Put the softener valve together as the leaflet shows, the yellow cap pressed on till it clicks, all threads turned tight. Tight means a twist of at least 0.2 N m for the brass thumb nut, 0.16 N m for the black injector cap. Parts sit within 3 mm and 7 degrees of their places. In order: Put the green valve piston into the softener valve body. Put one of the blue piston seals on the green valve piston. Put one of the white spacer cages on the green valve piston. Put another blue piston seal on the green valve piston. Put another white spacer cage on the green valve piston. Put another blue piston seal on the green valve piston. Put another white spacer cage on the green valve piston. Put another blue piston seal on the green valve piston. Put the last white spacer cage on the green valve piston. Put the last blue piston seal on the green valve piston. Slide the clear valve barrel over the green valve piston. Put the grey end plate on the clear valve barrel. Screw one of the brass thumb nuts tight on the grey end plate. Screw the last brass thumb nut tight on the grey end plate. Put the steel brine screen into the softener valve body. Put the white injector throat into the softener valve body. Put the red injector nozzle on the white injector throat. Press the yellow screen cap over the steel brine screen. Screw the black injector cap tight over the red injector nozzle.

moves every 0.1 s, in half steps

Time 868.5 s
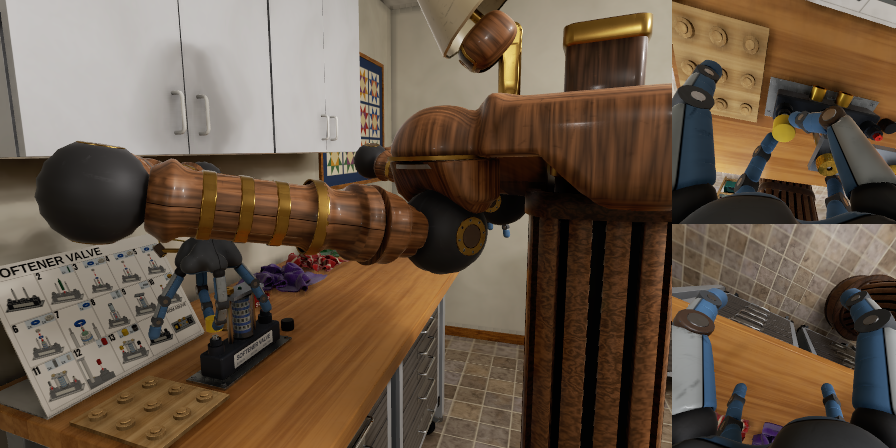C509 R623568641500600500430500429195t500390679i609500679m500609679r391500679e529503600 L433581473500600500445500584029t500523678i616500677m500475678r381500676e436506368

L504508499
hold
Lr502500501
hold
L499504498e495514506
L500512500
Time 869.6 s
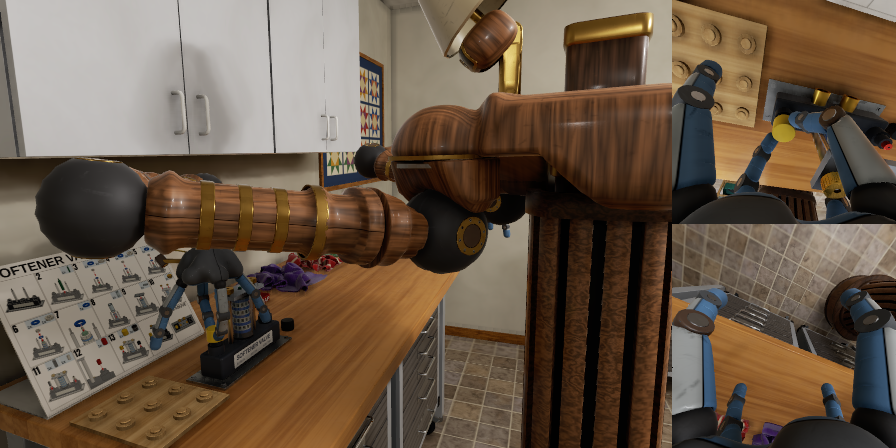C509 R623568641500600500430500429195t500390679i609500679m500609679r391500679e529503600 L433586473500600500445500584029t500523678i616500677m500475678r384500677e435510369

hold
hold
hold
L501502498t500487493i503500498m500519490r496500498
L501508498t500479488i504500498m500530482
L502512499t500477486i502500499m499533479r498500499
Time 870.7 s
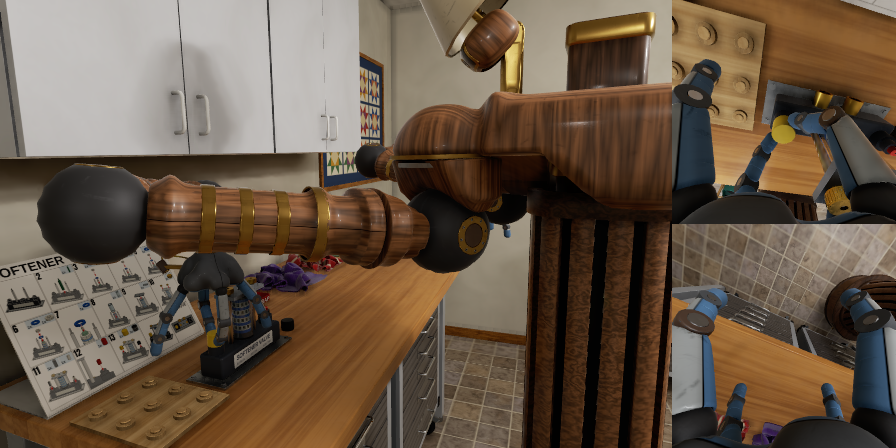C509 R624568641500600500430500429195t500390679i609500679m500609679r391500679e529503600 L433590473500600500445500584026t500522677i617500677m501476677r383500677e435512369

hold
hold
L501510498
L501502498
L501498498
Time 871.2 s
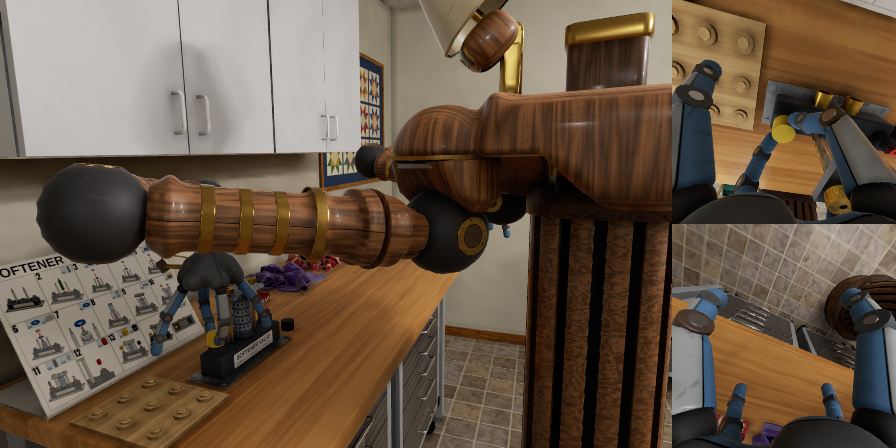C509 R623568641500600500430500429195t500390679i609500679m500609679r391500679e529503600 L433589473500600500445500584026t500522677i616500677m501476677r384500677e435512369

L501492498
L501492498
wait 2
L501496498t500488494m500517491
L501498498t500499500m500501500
Lt500501500m500499500
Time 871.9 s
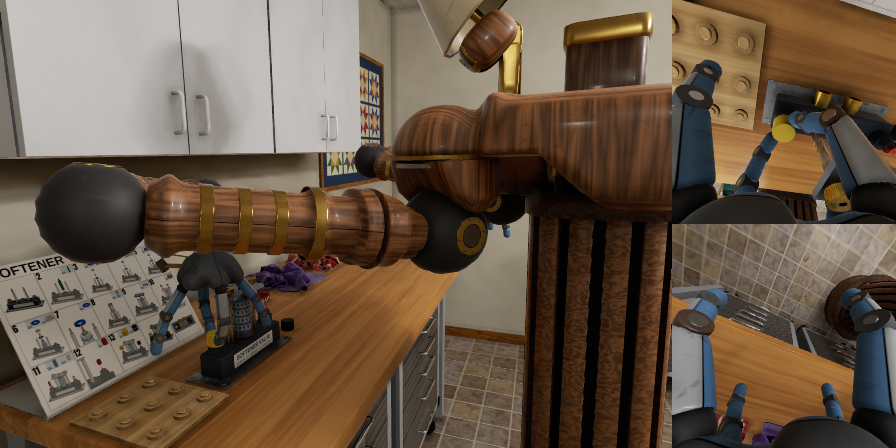C509 R623568641500600500430500429195t500390679i609500679m500609679r391500679e529503600 L433589473500600500445500584028t500523678i616500677m501475678r384500677e435511369

Lt500501499m500499499
Lt500501499m500499499
L501498498t500502499m500498499
L501480498t500507500i512500494m499494500r488500494
L502456499i517500491m499494501r483500491
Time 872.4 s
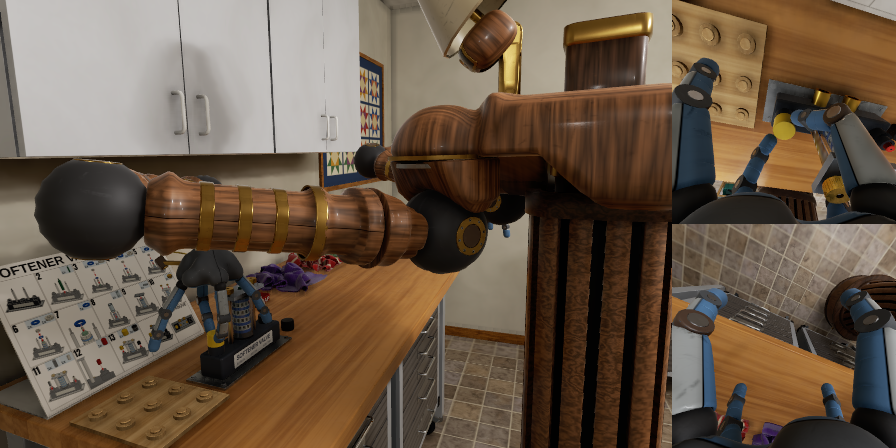C509 R623568641500600500430500429195t500390679i609500679m500609679r391500679e529503600 L433586473500600500445500584039t500529678i623500674m500470677r377500674e435510369

L502428499t500504501i517500490m499497501r483500490
L504410501t500502501i515500489m500499501r485500490
L511404516i512500490m500499501r488500490
L518410532i510500492r490500492
L529434558
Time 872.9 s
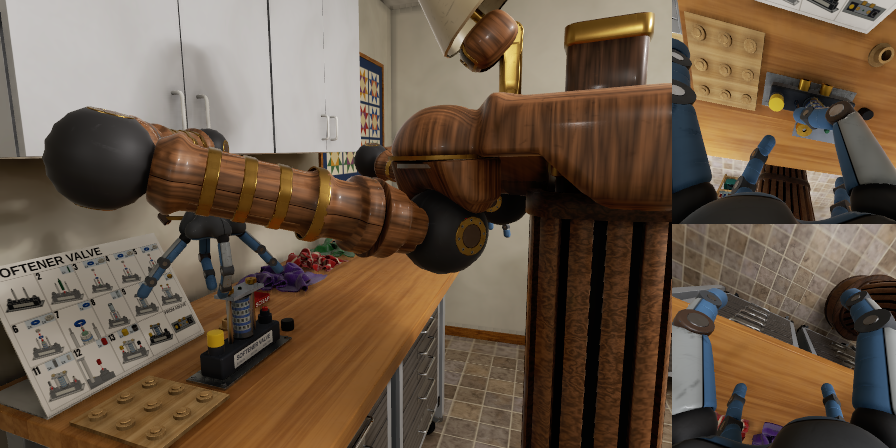C509 R623568640500600500430500429195t500390679i609500679m500609679r391500679e529503600 L436563478500600500445499584045t500532679i644500659m500467679r356500659e437497372

L539460576r497500497
L543482590i501500499
L545496591r499500499
L545506589r497500497e481502601
L544514587r497500497e483512601
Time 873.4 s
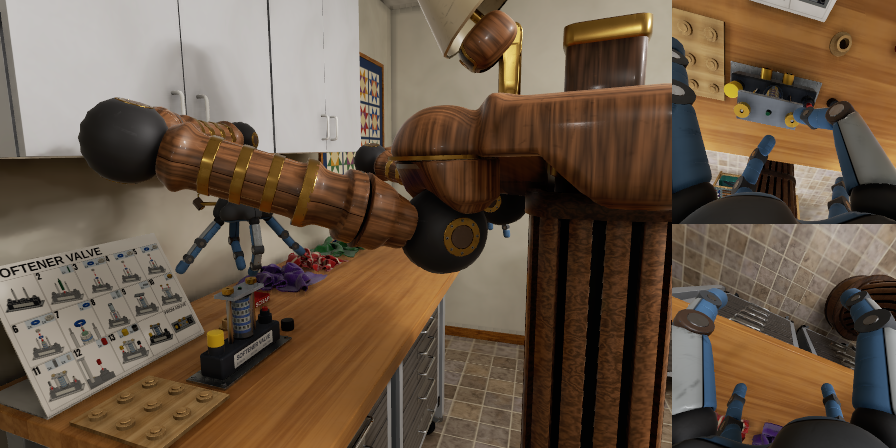C509 R623568641500600500430500429195t500390679i609500679m500609679r391500679e529503600 L448560503500600499445500584045t500532679i646500657m500467679r358500661e432492397

L543528583r495500496
L541540578
L537558569r495500496
L532570561r497500497
L528580554r499500499
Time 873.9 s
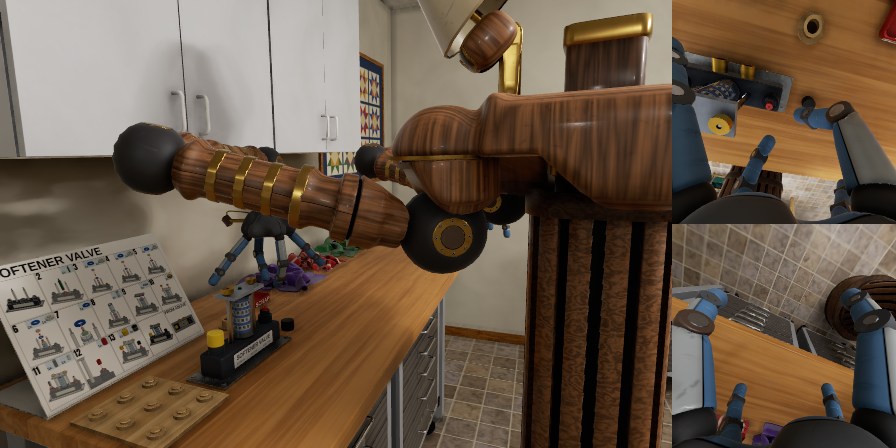C509 R623568641500600500430500429195t500390679i609500679m500609679r391500679e529503600 L458575524500600499445501584045t500532679i646500657m500467679r354500658e430497422

L525582549
L524584545
L525580543
L520566534
L513546523
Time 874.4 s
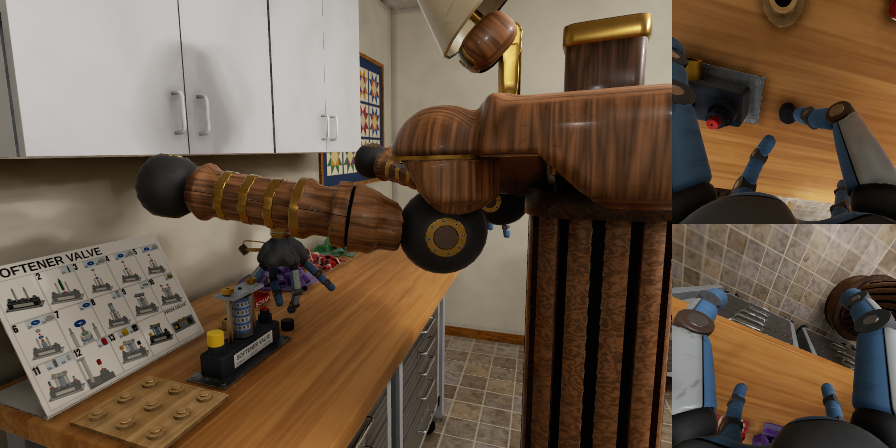C509 R623568641500600500430500429195t500390679i609500679m500609679r391500679e529503600 L464596536500600499445501584045t500532679i646500657m500467679r354500658e430509438

L507522510
hold
hold
hold
hold
hold
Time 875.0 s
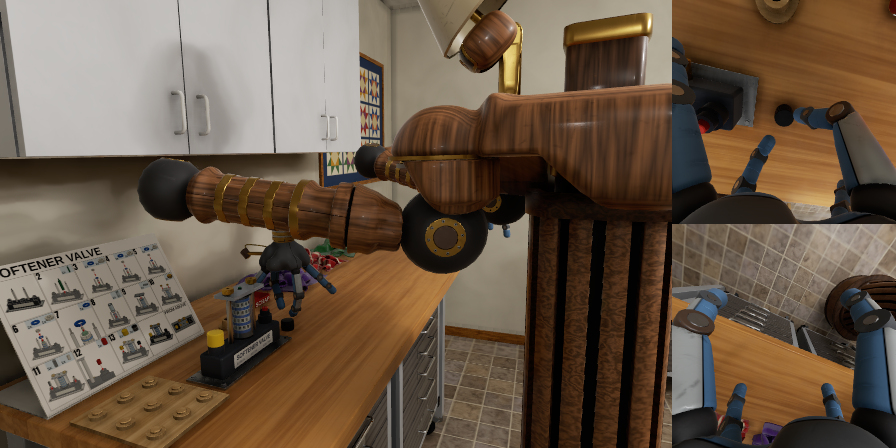C509 R623568641500600500430500429195t500390679i609500679m500609679r391500679e529503600 L464597537500600500445500584045t500532679i646500657m500467679r354500658e430511439

L499518498
L499536496t500497500m500503500
L501542496t500495500m500505500
L501536498t500495500m500505500
L501522498500498500500t500495500m500506500
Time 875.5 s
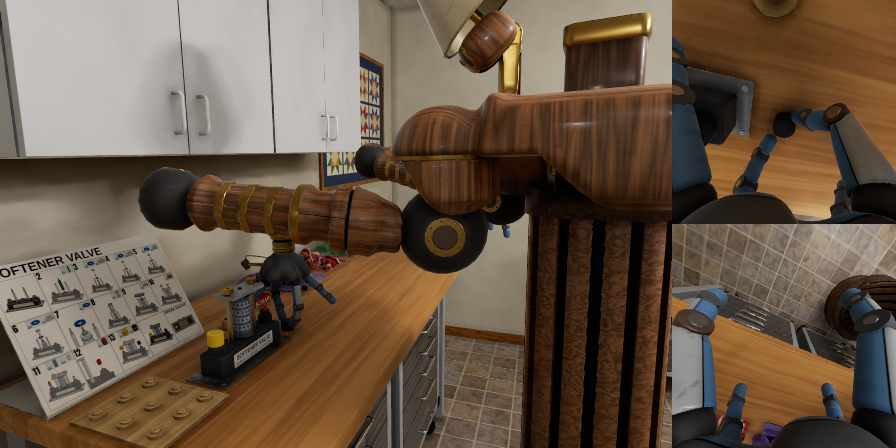C509 R623568641500600500430500429195t500390679i609500679m500609679r391500679e529503600 L464606537500600500445500584037t500528679i646500657m500471679r354500658e430515440

Lt500498500m500503500
Lt500496498i498500502m500506497r502500501
Lt500493497i493500506m500510495r505500504
Lt500492496i493500506m500512494r508500506
Li492500506r508500506
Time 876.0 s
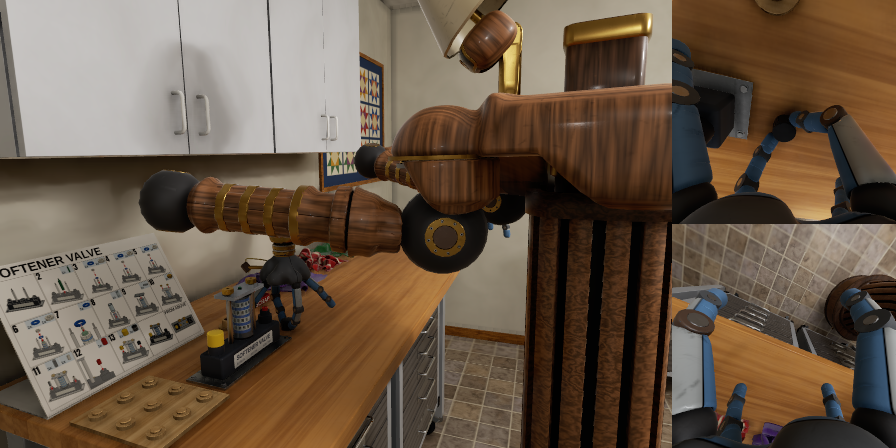C509 R623568641500600500430500429195t500390679i609500679m500609679r391500679e529503600 L464607537500600500444500583029t500524678i642500661m500475678r357500660e430516440

L501496496i492500506r508500506
L498478494i492500506r508500505
L493456490i492500505r508500505
L483432478500498500500i492500505r508500505
L473418466500496500500i492500505r508500505
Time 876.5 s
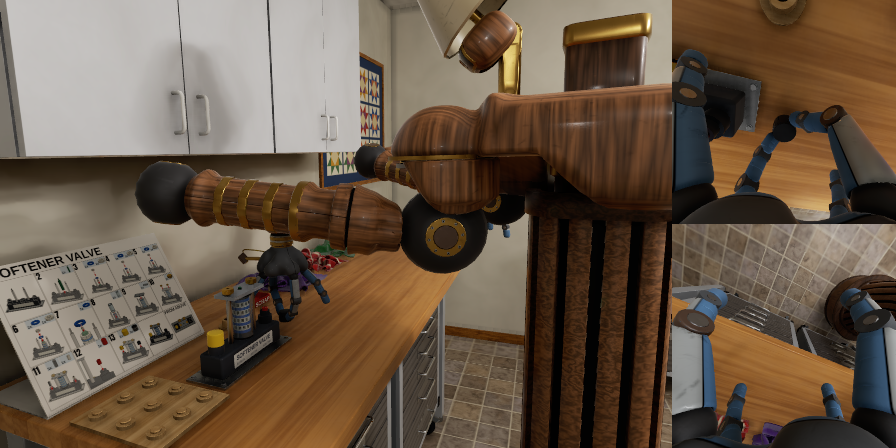C509 R623568641500600500430500429195t500390679i609500679m500609679r391500679e529503600 L463601536500600500444500583029t500524678i630500670m500475678r370500669e430511437

L467416451500496500500i492500505r508500504
L466424439500494500500i492500504r508500504e496468435
L470438434500494500500i495500502r506500503
L477456436498496499500i496500501r504500503
L487486450498496499500i496500501r504500503
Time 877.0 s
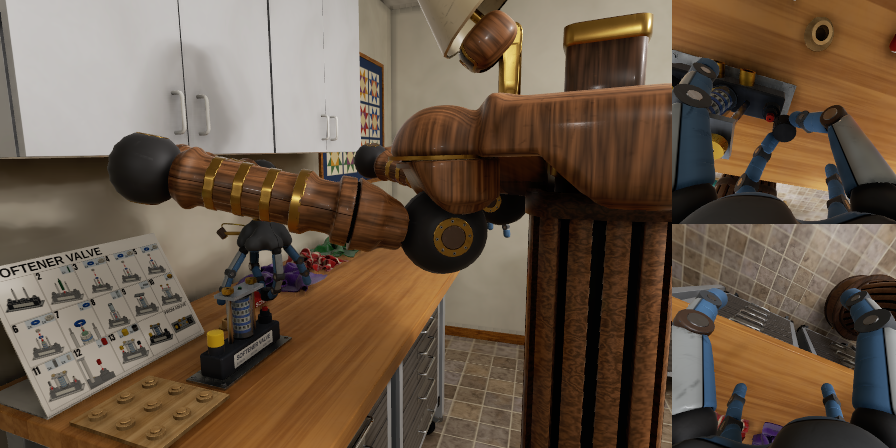C509 R623568641500600500430500429195t500390679i609500679m500609679r391500679e529503600 L454580520500600500440500580029t500524678i618500676m500475678r381500675e429501418

L494510466
L499512482
hold
hold
hold
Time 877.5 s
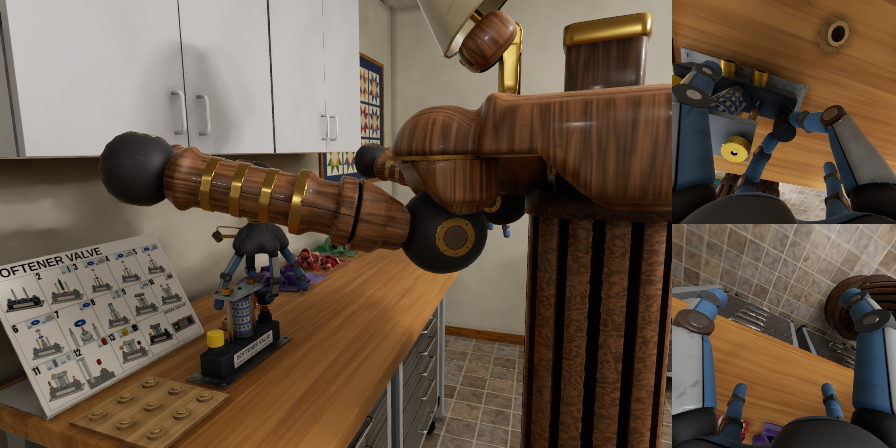C509 R623568641500600500430500429195t500390679i609500679m500609679r391500679e529503600 L453581515500600500439500579029t500524678i615500677m500475678r384500677e429501414

L501508496
L499516496
L499518498
L501516498
L501516498
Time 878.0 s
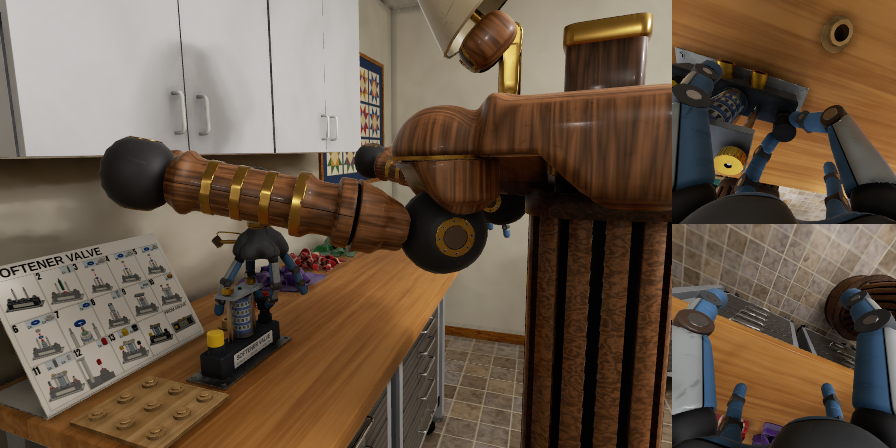C509 R623568641500600500430500429195t500390679i609500679m500609679r391500679e529503600 L453585515500600500439500579029t500524678i615500677m500475678r384500677e428503415

L501514496
L501508496
hold
hold
L501500498500534500500t500491496i501500500m501512494r499500499
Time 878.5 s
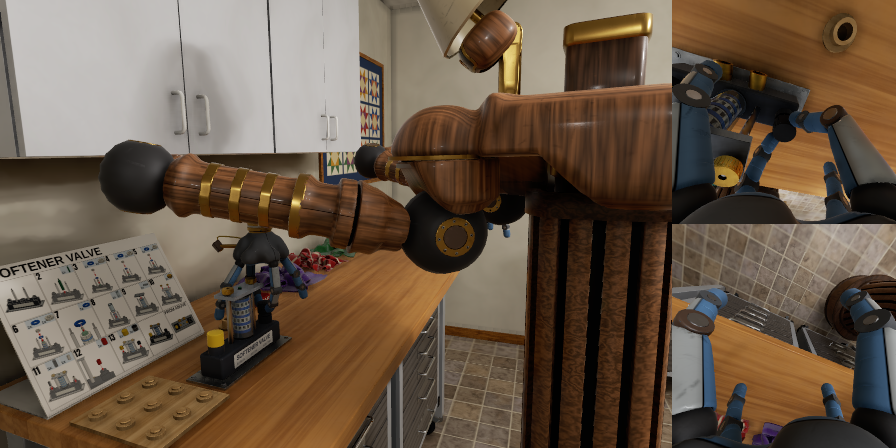C509 R623568641500600500430500429195t500390679i609500679m500609679r391500679e529503600 L453587515500600500439500579029t500524678i615500677m500475678r384500677e428504415

L501500498500562500500i502500500
L501500498502546499500t500497499i501500500m501504499
Lt500501500i499500500m500499500r500500501
Lt500502500i498500500m500499500
Lt500502500m501498500r501500501
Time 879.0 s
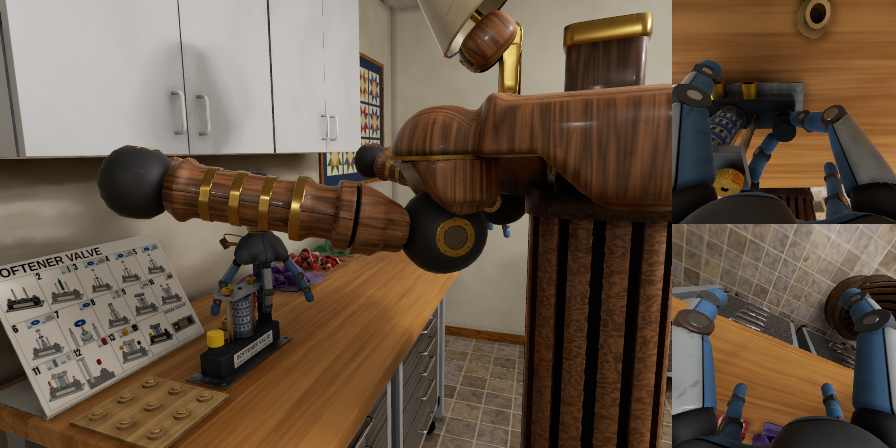C509 R623568641500600500430500429195t500390679i609500679m500609679r391500679e529503600 L453587515500600500466500594031t500525678i616500677m499474678r383500677e428506414

L506500498498498507500t500502500
L508500500496498514500i504500498r497500498
L516500504492496521500t500501500i508500497m500499500r493500496
L520500505489494526500t500501500i518500491m500499500r485500491
L521500507487494529500t500502500i516500491m500498500r480500487
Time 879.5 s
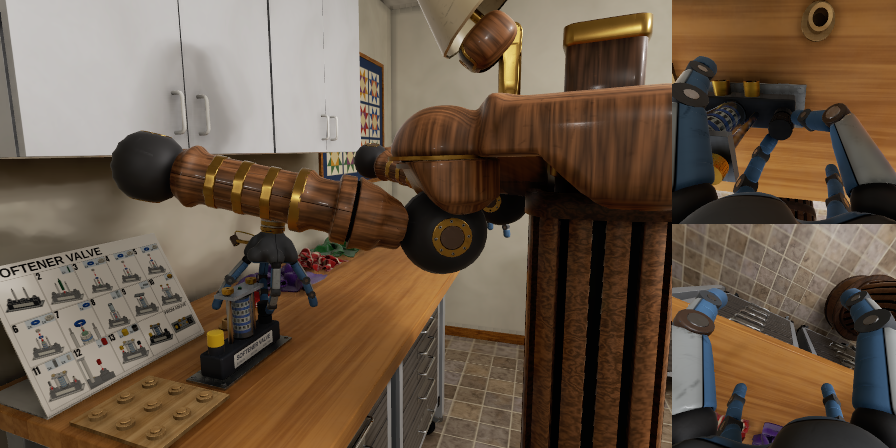C509 R623568641500600500430500429195t500390679i609500679m500609679r391500679e529503600 L455588516486599494463500593035t500528678i624500673m500472678r377500674e430499424

L519500507489494528500i516500489
L516500504492496523500i513500490r487500490
L509500502494498514500i510500492r491500493
L492500509496498507500i506500495r493500495
L477500515i504500497r496500497
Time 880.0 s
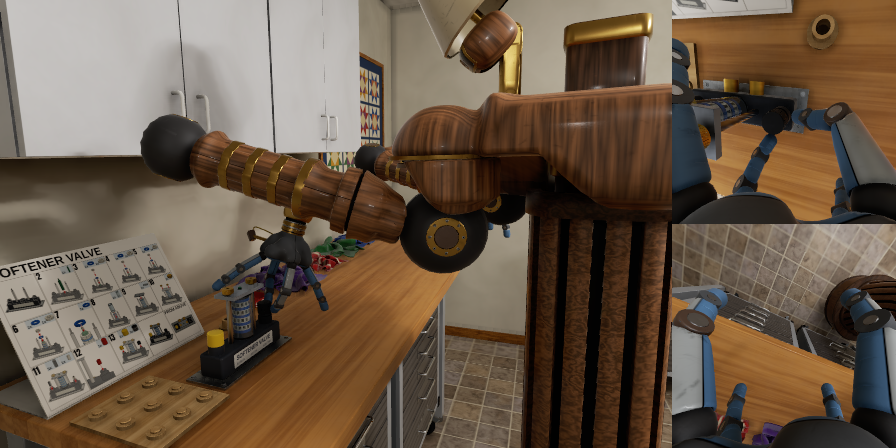C509 R623568641500600500430500429195t500390679i609500679m500609679r391500679e529503600 L457588519469594486460500591039t500529678i644500659m500471678r355500659e434494438

L469498509
L463498496m501502500
L465502481m505506499
L472504469502502501500m506511498
L491502463m505512497
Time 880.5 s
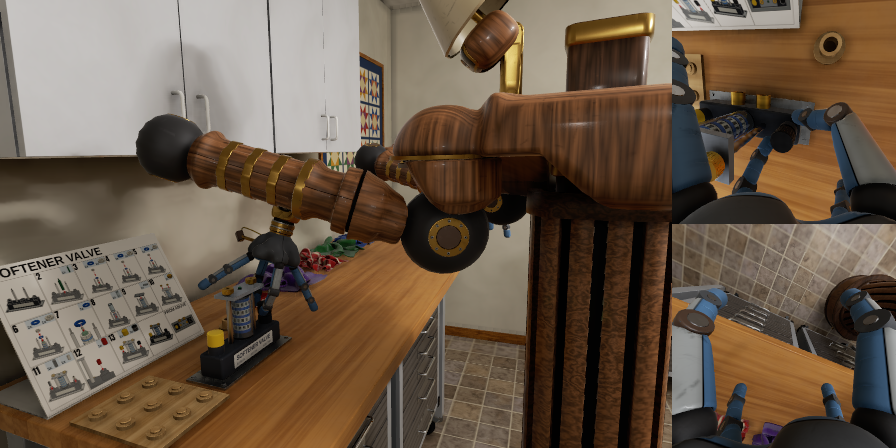C509 R624568641500600500430500429195t500390679i609500679m500609679r391500679e529503600 L450588517469594486459501591045t500529678i646500657m498464681r354500658e433494433

L514498463
L529496471m500500499
L537496483m499498500
L537498500t500498500
L537502514t500492498m499498501
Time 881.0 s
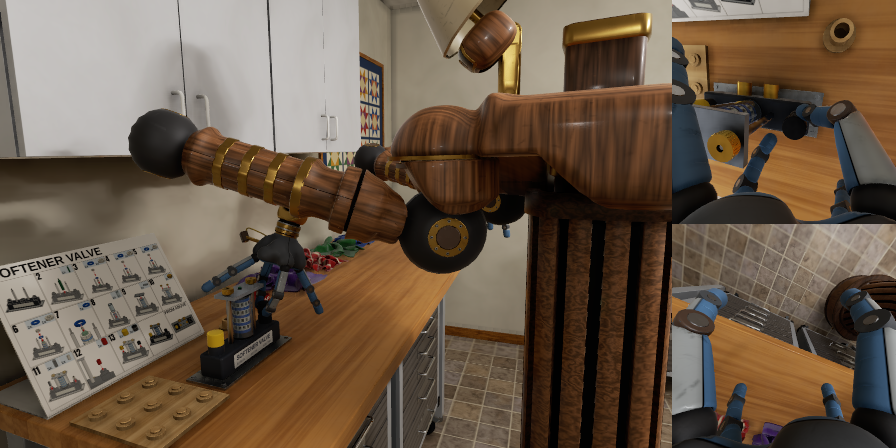C509 R623568641500600500430500429195t500390679i609500679m500609679r391500679e529503600 L454588512468594487460499592047t500538682i646500657m501472678r354500658e433492431

L528502523t500488496
L510500528t500489496
L490498530t500492497
L474500524t500501500
L465500510t500503501
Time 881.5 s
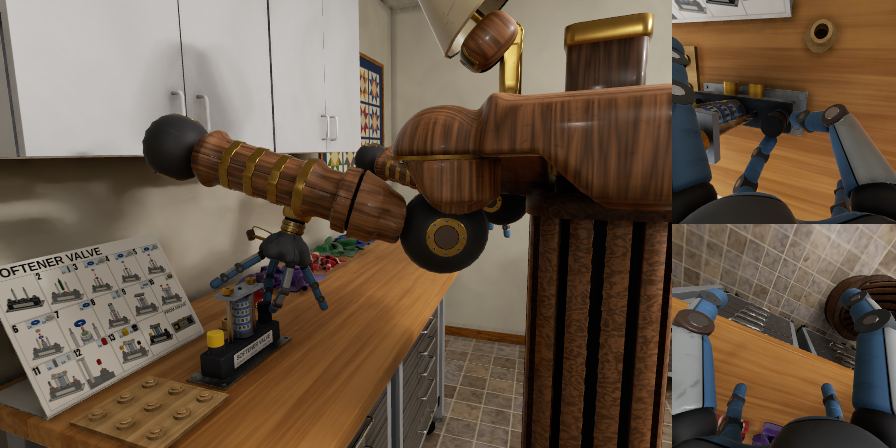C509 R623568641500600500430500429195t500390679i609500679m500609679r391500679e529503600 L456588519468594486460500592035t500525677i646500657m500471679r354500658e434494438

L463498496
L465502481t500502501m505506499
L472504469m506510497
L491502463m506512496
L512498463m502506497
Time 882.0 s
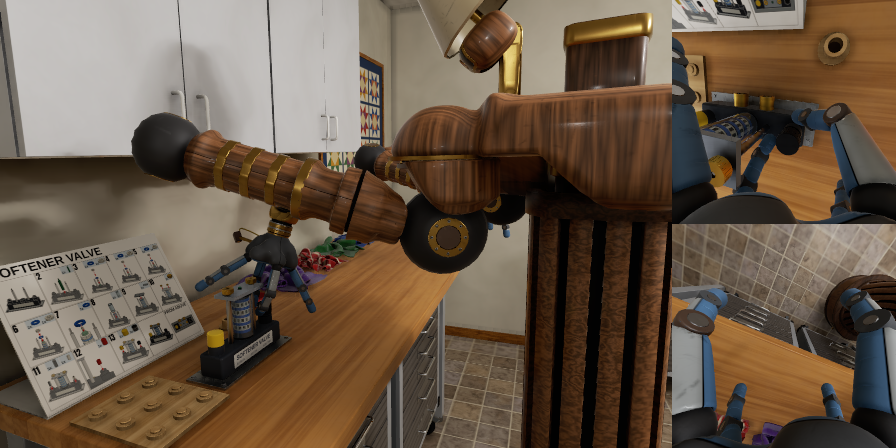C509 R623568641500600500430500429195t500390679i609500679m500609679r391500679e529503600 L449588515469594486460500592040t500529679i646500657m500470679r354500658e433493431

L529496471m499500500
L537496483
L537498500m499498501
L537502514t500492497
L528502523t500489496
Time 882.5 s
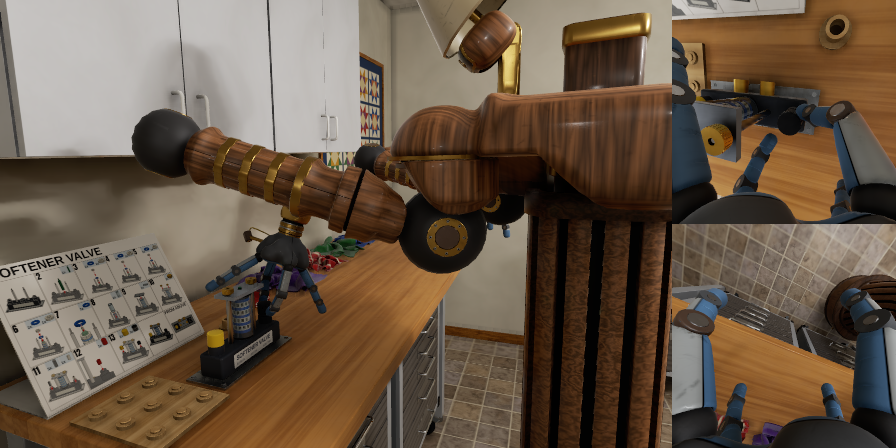C509 R623568641500600500430500429195t500390679i609500679m500609679r391500679e529503600 L456588513468594487460499592045t500536681i646500657m500472679r354500658e433492433

L510500528t500489496
L490498530t500493497
L474500524t500500501
L465500510t500503501
L463498496
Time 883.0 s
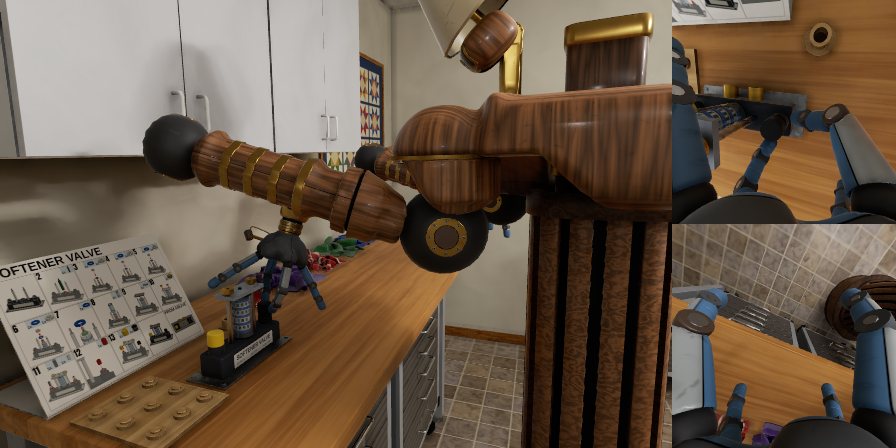C509 R623568641500600500430500429195t500390679i609500679m500609679r391500679e529503600 L455588520469594486460500592039t500527678i646500657m497468679r354500658e434493438

L465502479e489512470
L472504469m506509498
L489502464m506511497
L512498463m503506498
L529498471m500501500
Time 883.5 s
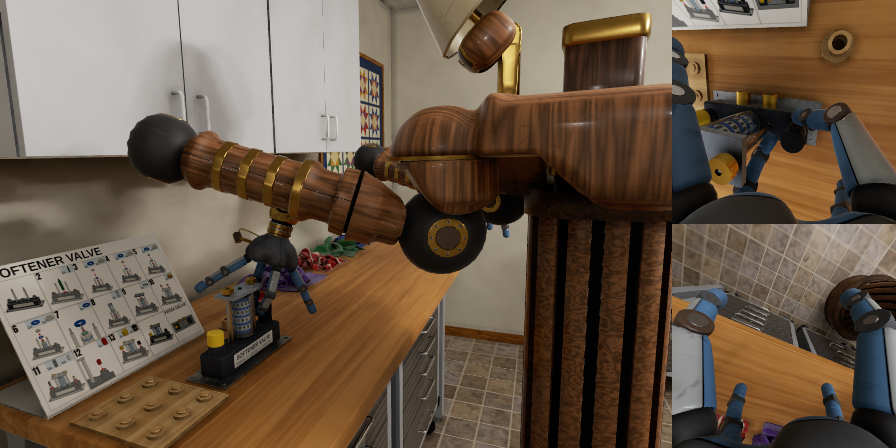C509 R623568641500600500430500429195t500390679i609500679m500609679r391500679e529503600 L450588513469594487460500592037t500529678i646500657m501473678r354500658e432493430

L539498483m499498500
L537498500
L537500514
L528502523t500488496
L510502528t500489496
